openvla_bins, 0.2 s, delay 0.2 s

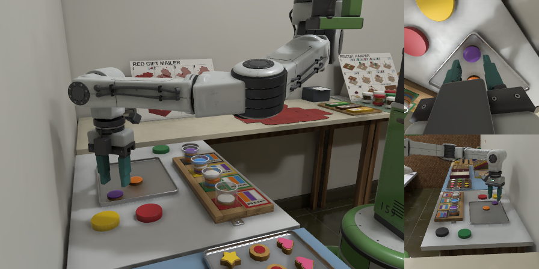R -209 107 752, 1 96 29, -96 -8 28, 44. Base. Camera 372, -1 -96 -30

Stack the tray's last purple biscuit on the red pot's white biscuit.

128 140 132 128 128 128 119 128 128 128
